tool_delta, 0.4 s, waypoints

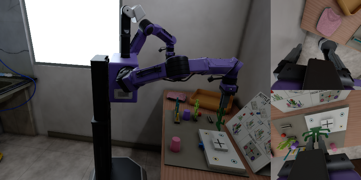R 485 396 832, 1 100 0, -16 0 -99, 19. L 305 348 1516, 0 100 0, 3 0 -100, 94. Base. Camera 639, 1 37 93, 100 -3 0

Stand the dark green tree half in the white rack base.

R496581526499499500492 L500500500500500500500 B500500500
